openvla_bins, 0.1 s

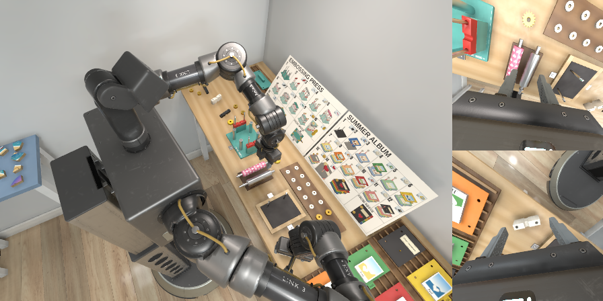R 232 380 874, 3 54 84, -96 -22 18, 86. L 169 49 1034, 3 54 84, 55 69 -47, 43. Base. Camera 1027, -4 -54 -84

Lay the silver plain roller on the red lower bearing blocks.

128 128 128 128 128 128 199 130 136 134 128 131 132 99 128 128 128
